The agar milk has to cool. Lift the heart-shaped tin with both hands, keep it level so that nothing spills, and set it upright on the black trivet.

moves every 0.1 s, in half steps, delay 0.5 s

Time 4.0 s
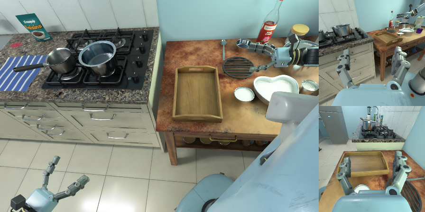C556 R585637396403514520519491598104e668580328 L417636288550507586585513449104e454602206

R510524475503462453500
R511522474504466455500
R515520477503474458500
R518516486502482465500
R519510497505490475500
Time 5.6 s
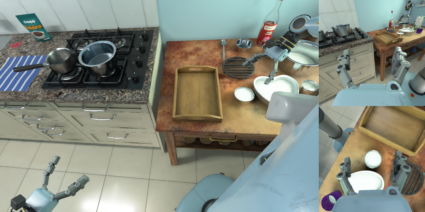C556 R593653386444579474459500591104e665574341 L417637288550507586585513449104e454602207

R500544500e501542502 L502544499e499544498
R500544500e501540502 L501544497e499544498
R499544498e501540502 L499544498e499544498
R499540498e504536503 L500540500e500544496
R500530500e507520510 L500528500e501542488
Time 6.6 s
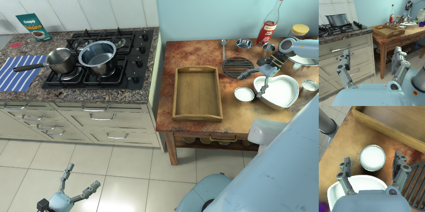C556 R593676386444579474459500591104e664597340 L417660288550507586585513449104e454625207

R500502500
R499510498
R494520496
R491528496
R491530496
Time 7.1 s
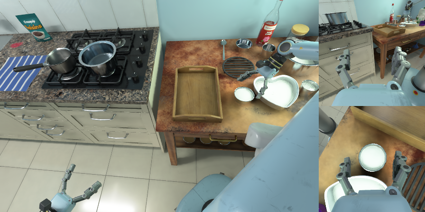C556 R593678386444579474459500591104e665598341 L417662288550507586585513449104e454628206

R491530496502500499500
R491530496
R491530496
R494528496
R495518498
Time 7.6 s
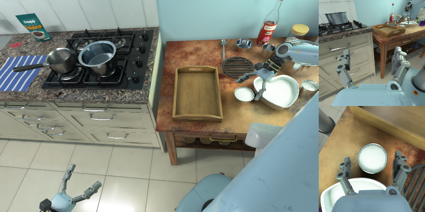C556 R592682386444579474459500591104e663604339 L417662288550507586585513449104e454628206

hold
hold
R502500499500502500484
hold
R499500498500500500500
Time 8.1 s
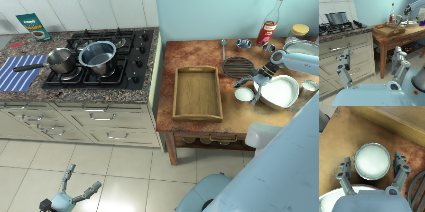C556 R589690385444579475459500591104e658613336 L417662288550507586585513449104e454628206

hold
hold
hold
hold
hold
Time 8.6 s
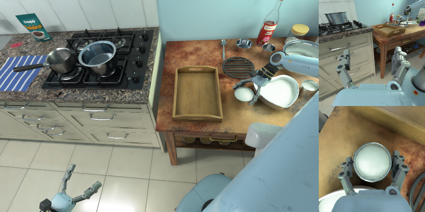C556 R589691385444579475459500591092e658614335 L417662288550507586585513449104e454628206

hold
hold
hold
hold
hold
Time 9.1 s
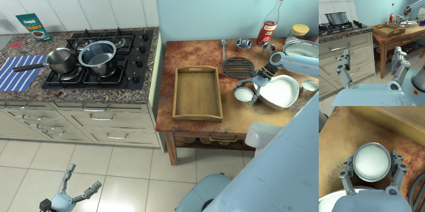C556 R589691385444579475459500591092e658614335 L417662288550507586585513449104e454628206

hold
hold
hold
hold
hold
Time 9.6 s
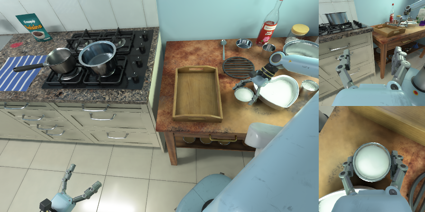C556 R589691385444579475459500591092e658614335 L417662288550507586585513449104e454628206

hold
R500496500
R502492499
R502488495500498500500
R500486487500496500500
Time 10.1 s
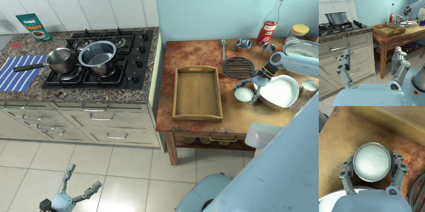C556 R589691385444579475459500591092e658614335 L417662288550507586585513449104e454628206

R499488476500490500500
R499490467500486500500
R500494455500482500500
R500496448500480500500
R501498441498476501500
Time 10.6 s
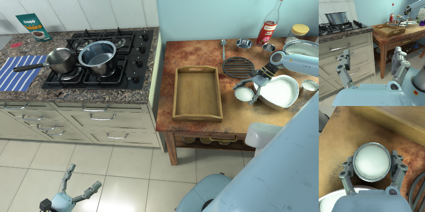C556 R589690384444579475459500591092e659613336 L417662288550507586585513449104e454628206

R503498436498474501500
R506500432498474501500
R508498433500474500500
R508498437500476500500
R507498444498478501500
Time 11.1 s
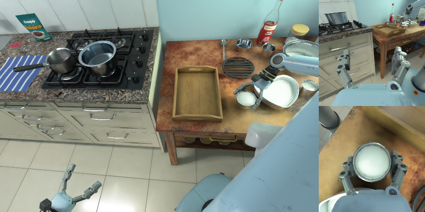C556 R589688375448579468447499585092e662610334 L417662288550507586585513449104e454628206

R508500453498482501500
R507502461500484500500
R505508470499490498500
R503510483499494498500
R501510493
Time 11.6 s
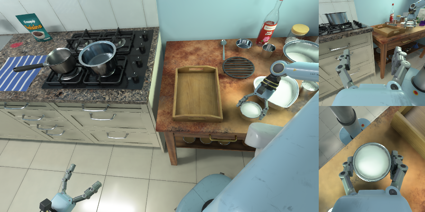C556 R590688358457579457429499571092e665609330 L417662288550507586585513449104e454628206

R502506499500498500500
R500502500
R500502500500500500512
hold
hold
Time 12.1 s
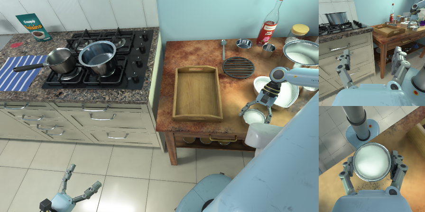C556 R591690349462579452422500562092e666610326 L417662288550507586585513449104e454628206

hold
hold
hold
hold
R504482503
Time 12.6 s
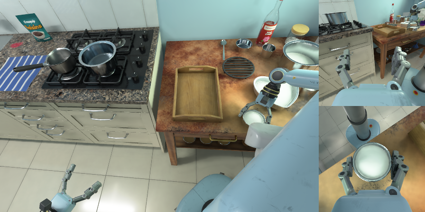C556 R592691348463579452421500561100e665612326 L417662288550507586585513449104e454628206

R506466508
R509454513
R508448516501502502500
R487442518497512504500
R463440519496522505460
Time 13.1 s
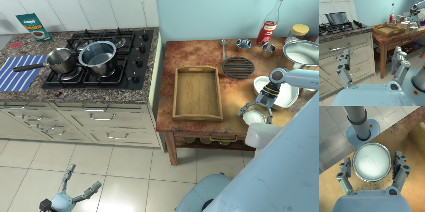C556 R592691348463579452421500561104e665612326 L417662288550507586585513449104e454628206

R430450516493536508460
R403462507491546509460
R385472496493550508460
R379480488496550506460
R381488487502550504468
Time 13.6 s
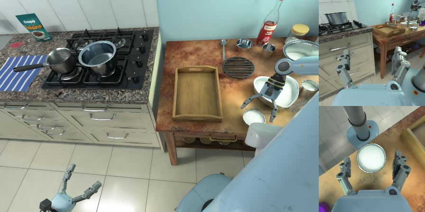C556 R592679352460579453423500564104e670594337 L417662288550507586585513449104e454628206

R390494491507552501500
R410496499507554501500
R427500506505554504500
R445508506499550507500
R457518504496540506500
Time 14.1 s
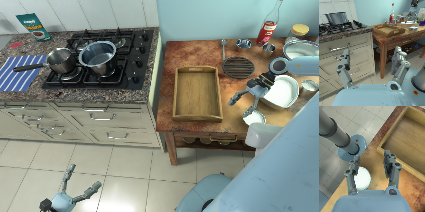C556 R568670353441574467452501588057e667603333 L417662288550507586585513449104e454628206

R470528502498526505500
R479530502497514504500
R489520501
R496508500500502500500
hold
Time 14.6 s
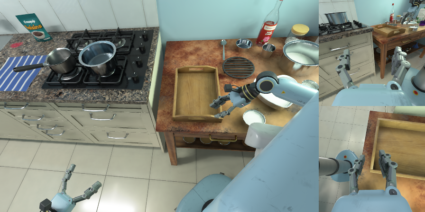C556 R546669353431573500497498600039e651631308 L417662288550507586585513449104e454628206

hold
R494512501
R488526504
R486536503
R486538503
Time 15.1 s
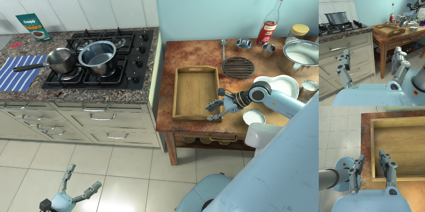C556 R541675353430571507510500600040e642637298 L417662288550507586585513449104e454628206

R487536505
R487532505
R492518502
hold
R502500499
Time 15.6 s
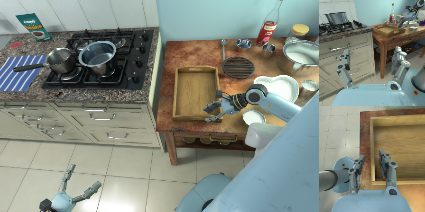C556 R539679354430571507510500599040e637640295 L417662288550507586585513449104e454628206

R502500499500500500460
hold
hold
hold
hold
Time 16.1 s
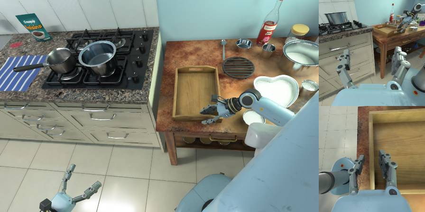C556 R536686355430571507510500599040e632642293 L417662288550507586585513449104e454628206

R500500500
hold
hold
hold
hold
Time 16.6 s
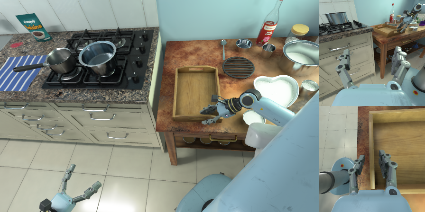C556 R536686355430571507510500599037e632642293 L417662288550507586585513449104e454628206

hold
hold
R498500510
R498500523
R496500540
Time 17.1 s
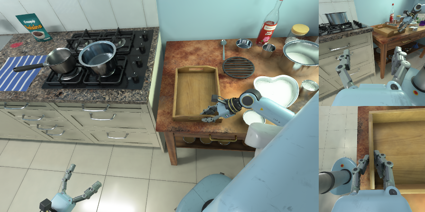C556 R536686355430571507510500599011e632642293 L417662288550507586585513449104e454628206

R493498556
R489498571
R488500582 L500500500
R487498588
R488498591
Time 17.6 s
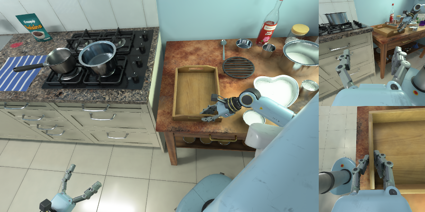C556 R536686356430571507510500600011e632642295 L417662288550507586585513449104e454628206

R488498594
R488498594
R487498592
R488498591503502501500
R488498591
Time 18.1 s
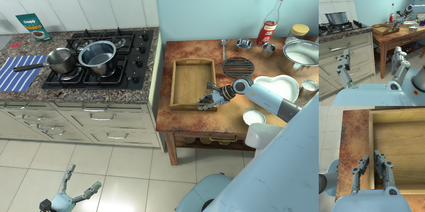C556 R533686374430571506509501600011e628643311 L417662288550507586585513449104e454628206

R488498591502502499500
R488498591
R488496590
R488496587
R488496582
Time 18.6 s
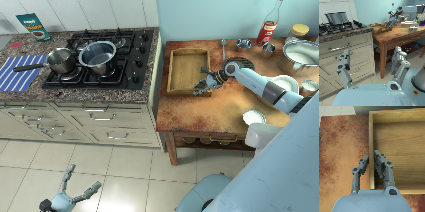C556 R530686397429570506509500600011e617640330 L417662288550507586585513449104e454628206

R492498572
R493496557
R495496543
R497496529
R498498514
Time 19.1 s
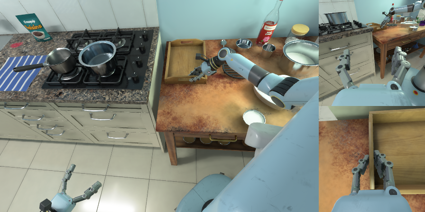C556 R526686421429571506509500600011e603633347 L417662288550507586585513449104e454628206

hold
hold
R500496500
hold
hold
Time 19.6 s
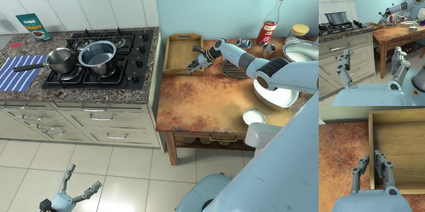C556 R525686435430571507510500600011e592622359 L417662288550507586585513449104e454628206

hold
R502494499
hold
hold
hold
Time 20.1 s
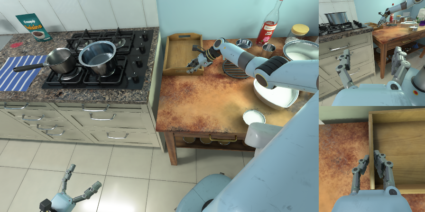C556 R524686435430571507510500600011e592621360 L417662288550507586585513449104e454628206

R500498500502500499524
hold
R502500499500500500500
hold
hold
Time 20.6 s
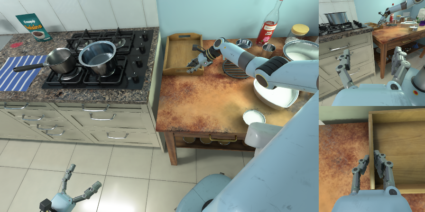C556 R524685435430571507510500599011e592622360 L417662288550507586585513449104e454628206

hold
R504490498
R510476497
R517460498
R521446498
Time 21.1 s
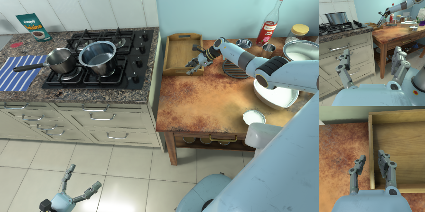C556 R524685435430571507510500599035e592622360 L417662288550507586585513449104e454628206

R534438501505496502500
R558440508514490506500
R585456513522486511500
R608474514526484516500
R620490510523488518464
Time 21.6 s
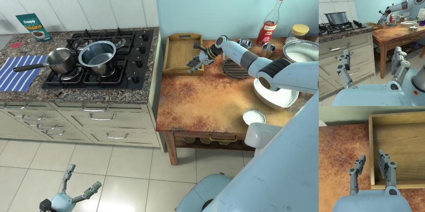C556 R526681435430571508511500599035e596623358 L417662288550507586585513449104e454628206

R625498508515498520500
R626506500503510519500
R627512498493520517500
R626518496486526512500
R626520496480530508500
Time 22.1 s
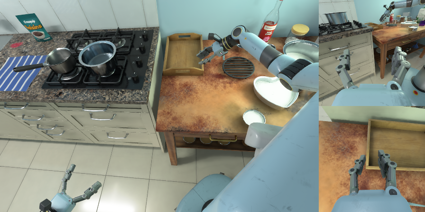C556 R544668437425565511503486599035e615624356 L417662288550507586585513449104e454628206

R619520500479530504500
R605522507482528500500
R575524511487522497500
R539530511494512496500
R515526508498506496500
